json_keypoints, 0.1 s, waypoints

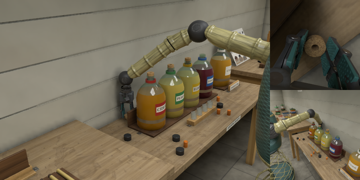R 933 -52 35, 0 1 -100, 92 40 0, 38. Base. Camera 6 1119 770, 55 -75 -36, -81 -58 -3
{"arm": {"points": [932.6, -52.7, 155.2, 905.9, -63.5, 35.1, 959.2, -40.0, 35.3]}, "base": [0.0, 0.0, 0.000]}

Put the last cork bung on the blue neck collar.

{"arm": {"points": [932.1, -52.5, 155.0, 911.5, -60.6, 34.9, 953.0, -42.4, 35.1]}, "base": [0.6, 0.0, 0.000]}
